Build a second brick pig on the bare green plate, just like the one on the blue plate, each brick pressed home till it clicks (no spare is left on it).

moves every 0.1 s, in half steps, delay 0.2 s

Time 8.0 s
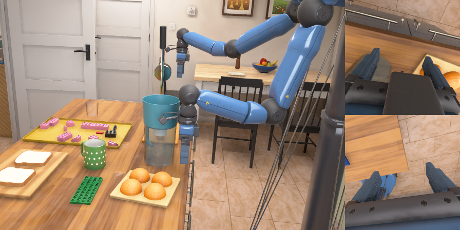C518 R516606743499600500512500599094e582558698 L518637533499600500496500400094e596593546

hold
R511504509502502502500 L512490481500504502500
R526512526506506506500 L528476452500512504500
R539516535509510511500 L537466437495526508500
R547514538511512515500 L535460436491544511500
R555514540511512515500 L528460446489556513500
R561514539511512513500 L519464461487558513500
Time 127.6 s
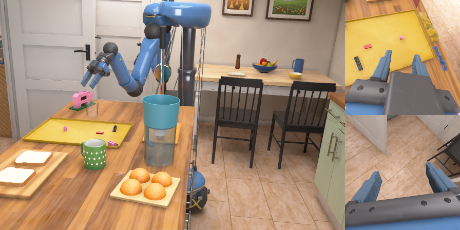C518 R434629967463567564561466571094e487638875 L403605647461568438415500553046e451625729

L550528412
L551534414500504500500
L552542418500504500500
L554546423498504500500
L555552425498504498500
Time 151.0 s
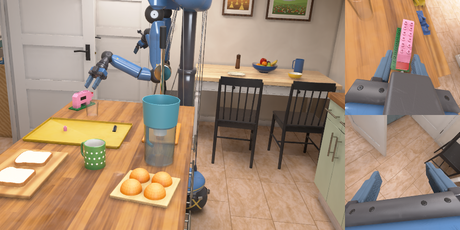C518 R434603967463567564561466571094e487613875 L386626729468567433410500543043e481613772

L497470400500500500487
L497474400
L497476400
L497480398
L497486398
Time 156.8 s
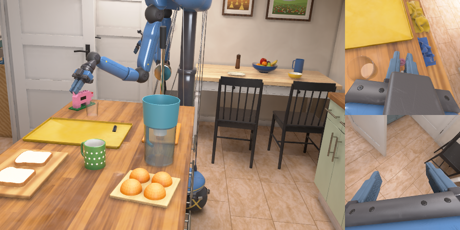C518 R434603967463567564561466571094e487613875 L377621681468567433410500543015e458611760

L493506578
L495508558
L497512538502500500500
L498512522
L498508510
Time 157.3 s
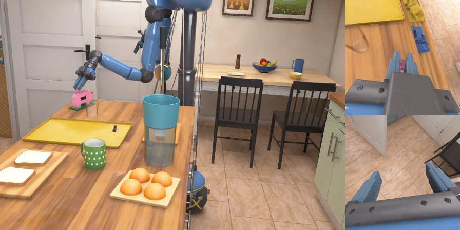C518 R434603967463567564561466571094e487613875 L375623703468567433410500543015e464613767

hold
hold
hold
L500506500
L500510500
L500510500
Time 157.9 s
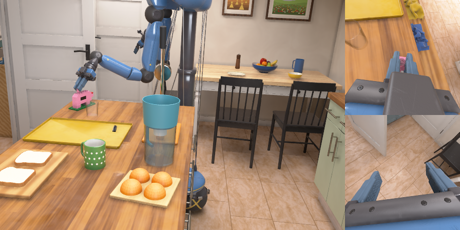C518 R434603967463567564561466571094e487613875 L375624705468567433410500543015e465613768

L502508500
hold
L500504500
L500510500
L500514500500500498500
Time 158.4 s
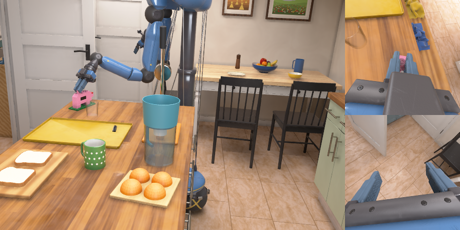C518 R434603967463567564561466571094e487613875 L375626705468567433410500543015e466613769

hold
hold
L500504500
L500500500500500500513
hold
hold
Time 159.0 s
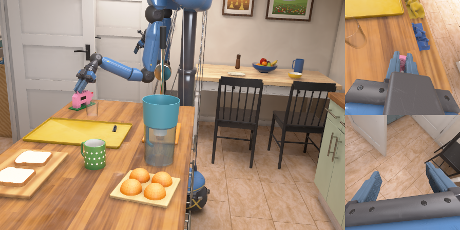C518 R434603967463567564561466571094e487613875 L375627705468567433410500543015e466613769

hold
hold
hold
L502494500
L510470502500502500500
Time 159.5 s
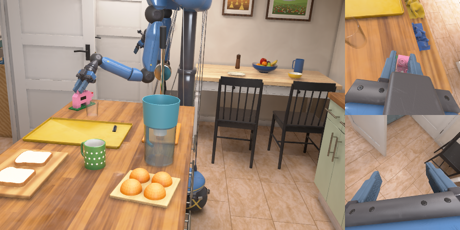C518 R434603967463567564561466571094e487613875 L375627705468566433410500543028e466613769

L520446500502506500500
L539442477502514498500
L555450449503522496500
L560466432505526497500
L559480424505528497540
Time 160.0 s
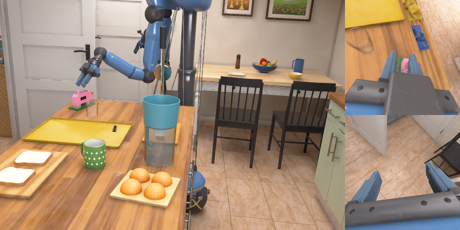C518 R434603967463568564561466571094e487613875 L381617702463568436414500550028e467613769

L560488422505528497540
L560492422505528495540
L560500422503530494540
L560506422503530496528
L561514424503528494500
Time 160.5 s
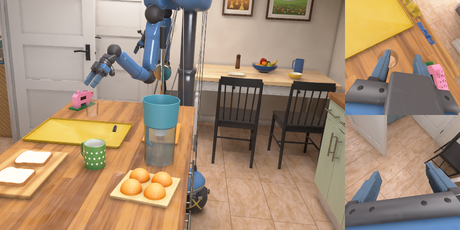C518 R434603967463567564561466571094e487613875 L398612681450572452431500572057e468613764

L561520424503528494500
L559528426503530494500
L559534428501530494500
L558540430501528494500
L556544431501526494500
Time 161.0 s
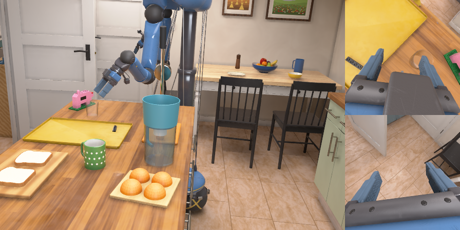C518 R434603967463567564561466571094e487613875 L415618660442576470454500589078e467610748

L556546431501528494500
L556548433502528492500
L556550433502526492500
L552552439501524494500
L542548453499520496500
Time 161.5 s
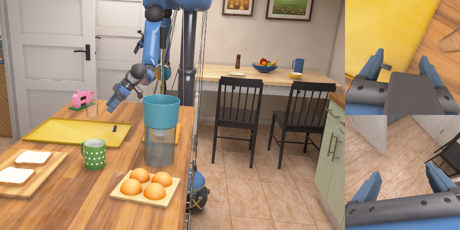C518 R434603967463567564561466571094e487613875 L430631640440579488480500598078e471602728

L528540469499514496500
L513524486
hold
L500500502
hold
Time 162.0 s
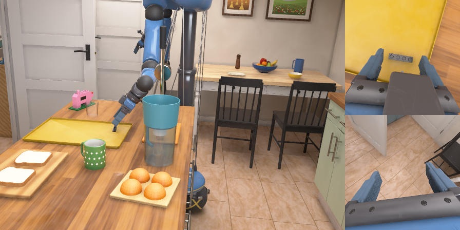C518 R434603967463567564561466571094e487613875 L439641631441581497494500600078e474592713

L498504500
L494524499
L490540498
L490532498
L490514498
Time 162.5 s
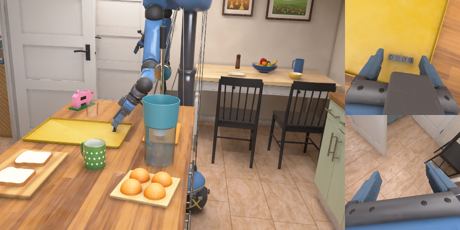C518 R434603967463567564561466571094e487613875 L438644631441581496493500600078e474592713

L494508501
L498508502
hold
hold
L500500500500500500460
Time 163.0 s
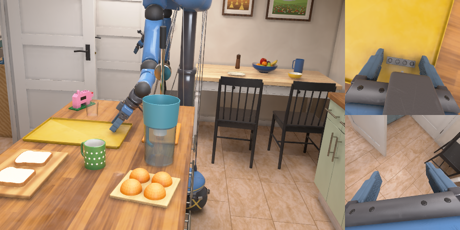C518 R434603967463567564561466571094e487613875 L436649631441581496493500600078e473591712

L500500500500500500460
L500500500500500500460
L500500500500500500460
L500500500500500500490
L500500500500500500490
L500500500500500500490
hold
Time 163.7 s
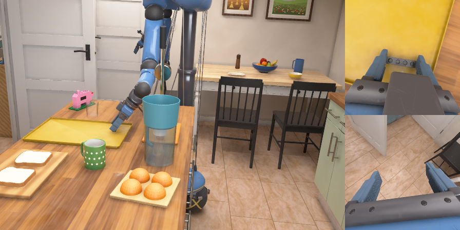C518 R434603967463567564561466571094e487613875 L436649631441581496493500600063e473591712

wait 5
L494468509500498500500
L486440520500492500500
L472432541500486500500
L460434561500480500500
L453440573500476500500
L451448576502474502500
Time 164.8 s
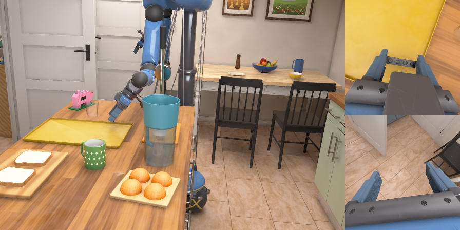C518 R434603967463567564561466571094e487613875 L432637637442581491485500599063e471597719

L450454578502472502500
L450456578502472500500
L450458578502472500500
L448462580500472502500
L447468584500472502500
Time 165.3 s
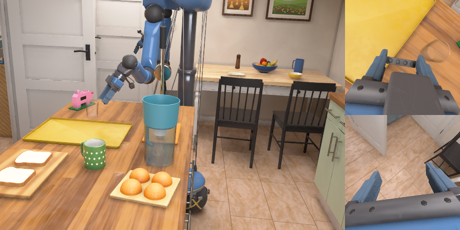C518 R434603967463567564561466571094e487613875 L418623658447581476460500592063e468608741

L447474584500474500500
L447480584500474500500
L447488584502472500500
L447494584502472502500
L447500586500472502500
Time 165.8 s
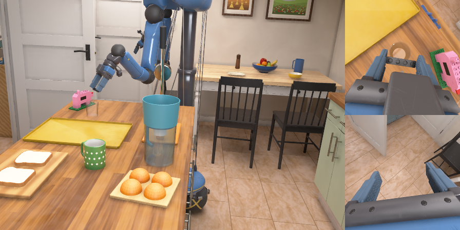C518 R434603967463567564561466571094e487613875 L404615681455581462437501577063e466612758

L447508586500472500500
L447512586502474500500
L447516586502474500500
L450516582502474500500
L459514567502478500500
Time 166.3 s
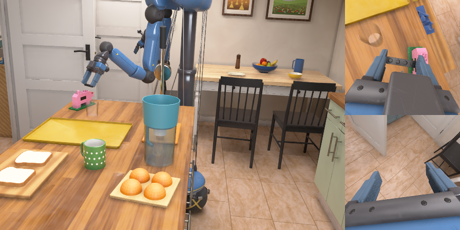C518 R434603967463567564561466571094e487613875 L389617705467581451418501557063e467613767

L470514549500486500500
L482514531500492502500
L491514517502494502500
L497510507
hold
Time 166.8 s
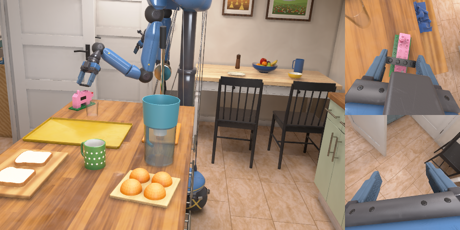C518 R434603967463568564561466571094e487613875 L380621720474580447410500544063e463613768

L500500500
hold
L500500500
L500508500500500498500
L500518500
L500524500
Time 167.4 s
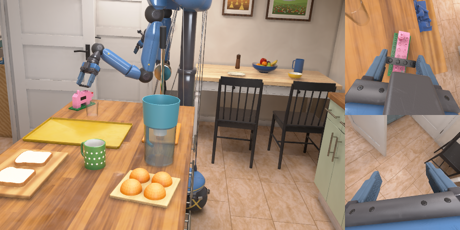C518 R434603967463567564561466571094e487613875 L380622720474581447410500543063e463613769

L502526500
L502518500
L500508500
L500504500
L500506500
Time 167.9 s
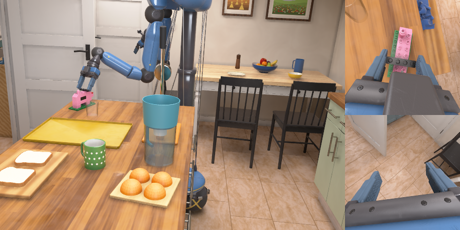C518 R434603967463567564561466571094e487613875 L380628720475581447410500543063e465613769

L500510500502500498500
L500516500
L500514500
hold
hold
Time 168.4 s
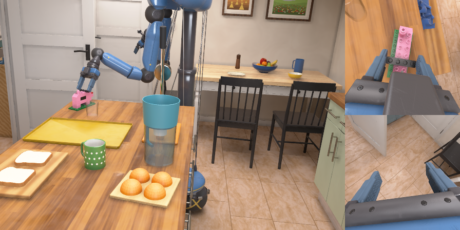C518 R434603967463567564561466571094e487613875 L380629720475581447410500543063e465613769

L500506500
L500500500500500500525
hold
hold
hold
hold
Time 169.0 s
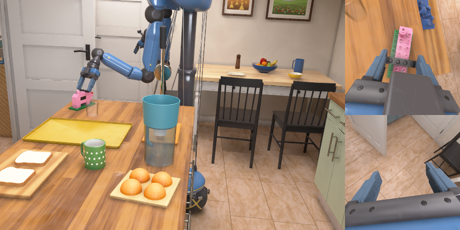C518 R434603967463567564561466571094e487613875 L380629720475581447410500543063e466613769

hold
L500502500
L500520500493500503500
L500540498484500507500
L500550498480500510500
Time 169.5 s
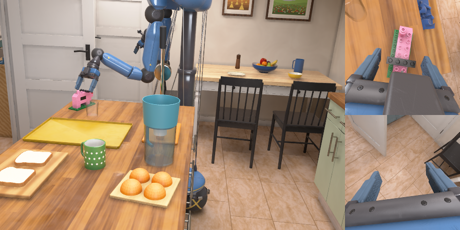C518 R434603967463567564561466571094e487613875 L380630720475580446410500543088e466613769

L500554500480500510500
L500546500484500507500
L500530498489502506500
L500514498
hold
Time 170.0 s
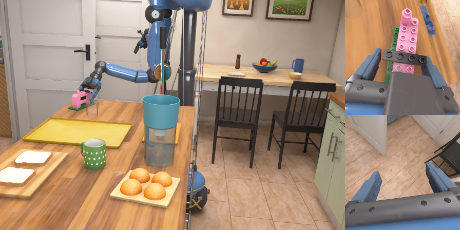C518 R434603967463567564561466571094e487613875 L380643720469568434410500543088e475613772

hold
L500500500500500500460
L500500500500500500460
L500498500500500500460
hold
L500500500500500500460
L500500500500500500460
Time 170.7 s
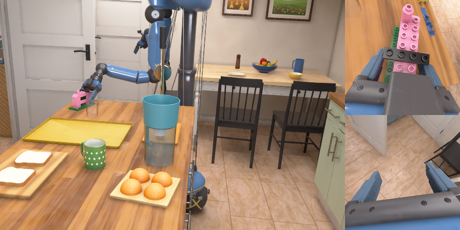C518 R434603967463567564561466571094e487613875 L380644720468567433410500543067e477613772

L500500500500500500460
L500500500500500500460
L500500500500500500460
L500500500500500500490
L500498500500500500490
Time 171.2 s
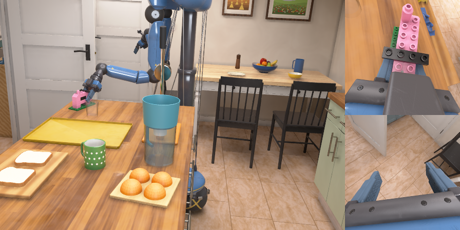C518 R434603967463567564561466571094e487613875 L380644720468567433410500543036e477613772

L500494500500500500490
L500486500
L502468498
L505448493
L518428481500498500500
L531420467500496500500
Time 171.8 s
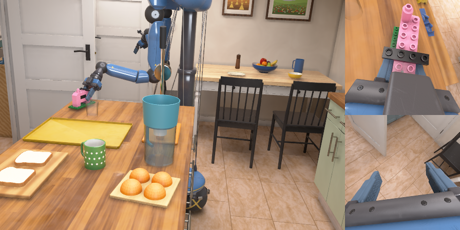C518 R434603967463567564561466571094e487613875 L380640720468567433410500543036e477613772

L542426453498496500500
L550436442498496500500
L557444438498496500500
L559448436498494500500
L559450436500494500500
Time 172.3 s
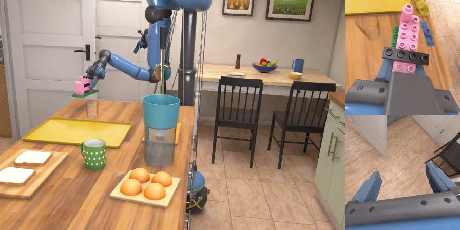C518 R434603967463567564561466571094e487613875 L389621709469567433409500541036e476613772

L557450436500494500500
L557450436
L554452439498496500500
L544460449498496500500
L534470462498496500500
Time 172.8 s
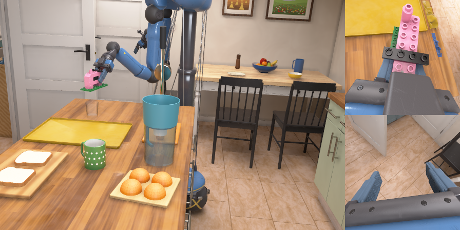C518 R434603967463567564561466571094e487613875 L405607692472567432407500538036e474613771

L518482479
L505494495
hold
hold
B498500500
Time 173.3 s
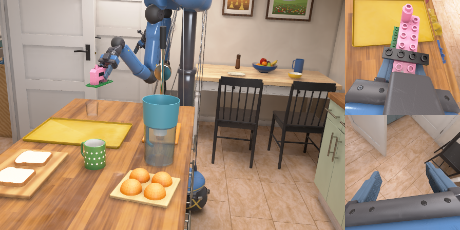C518 R434603967463567564561466571094e487613875 L413601683474567430406500535036e470613767

B493500500
B486500500
B478499500
B470499500
B463499501
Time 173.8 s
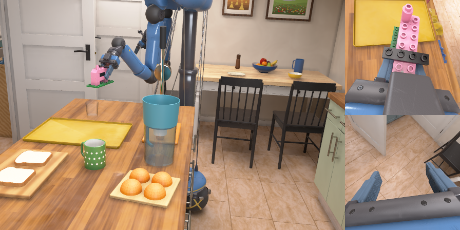C518 R436604967463568564561466571094e490613875 L415601683474567430406501535036e474613767

B457499501
B452499501
B447499500
B443499500
B439499501
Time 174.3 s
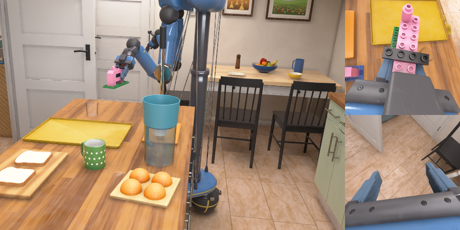C518 R458603965463568564561466571094e511613873 L437601681474567430406500535036e495613766

B436499501
B433499501
B431499501
B430498501
B431498500
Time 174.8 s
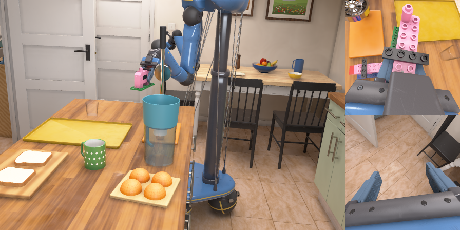C518 R492603962463568564561466572094e546613870 L472601678474567430406500535036e530613763

B432499500
B433499501
B435498501
B438498501
B443499501
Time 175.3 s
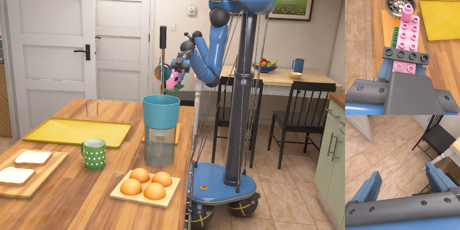C518 R531603959463567564561466572094e584613868 L511601675474567430406500535036e569613760

B447499501
B452499500
B458499500
B465500500
B471500501
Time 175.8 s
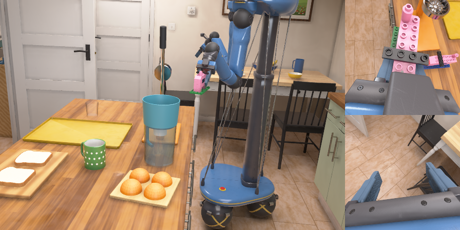C518 R562603957462567564561466572094e616613866 L543601673474567430406500534036e600613758

B478500500
B485499500
B493500500
hold
L496500501
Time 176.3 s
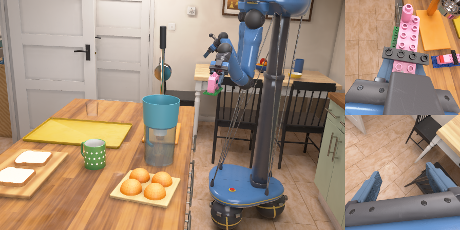C518 R577603956462567564561466572094e630613864 L558601671474567430406500534036e615613757

hold
hold
hold
hold
hold
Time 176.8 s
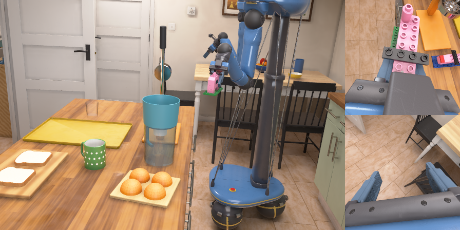C518 R576603956463568564560466572094e631613864 L558601671475567430406501534036e615613757

hold
hold
hold
B500502500
B500504500
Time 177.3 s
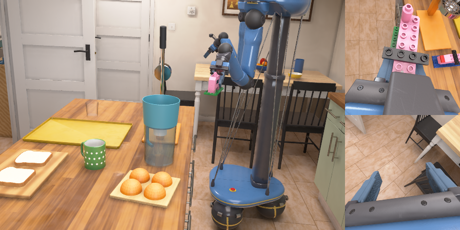C518 R577603956462567564561466572094e631613864 L558601671475567430406500534036e615613757

B500508500
B501511500
B501514500
B501516500
B501519500
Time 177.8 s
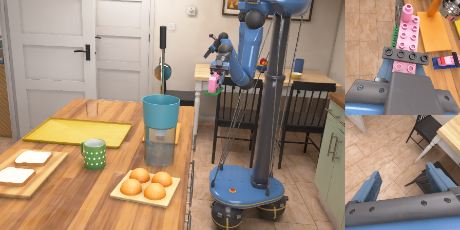C518 R577604953462568563561466572094e630613861 L558600669475567430406500534036e615613753

B502522500
B502525500
B501527500
B501529500
B502532500
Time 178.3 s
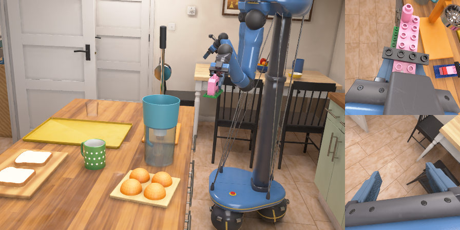C518 R575604942462568563561466572094e629613850 L556600657475567430406500534036e613613742

B503535500
B503538500
B502540500
B502542500
B503544500
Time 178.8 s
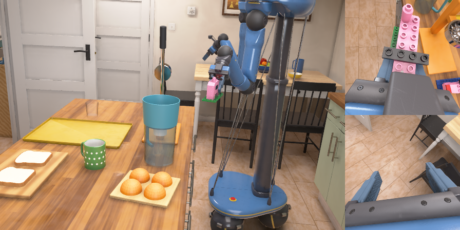C518 R572604923462568563561466572094e626613832 L554600639475567430406500534036e610613724

B503546500
B503548500
B503550500
B503552500
B503554500
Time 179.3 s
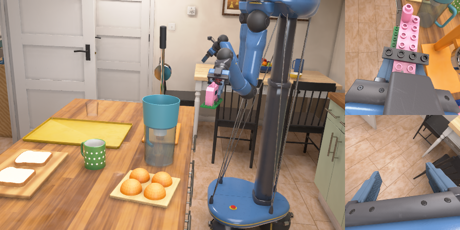C518 R568603898462568563561466572094e622613807 L550601614475567430406500534036e607613699

B504555500
B504557500
B504558501
B503559501
B504560500
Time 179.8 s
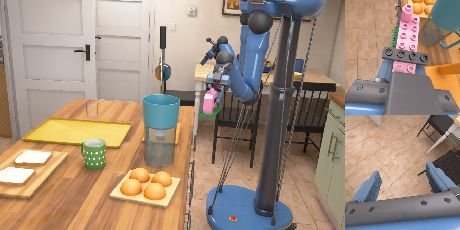C518 R564603868462567564561466572094e618613777 L545601584475567430406500534036e602613669

B504561500
B504561500
B504562500
B504563500
B504564500
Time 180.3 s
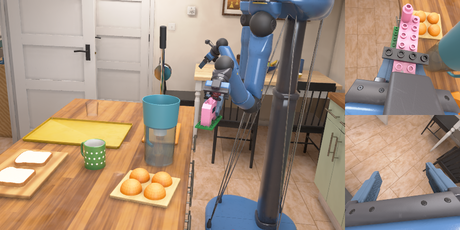C518 R558603834462567563560466572094e612613743 L540601550475567430406500534036e597613635

B504564500
B504564500
B504564500
B504563500
B504563500
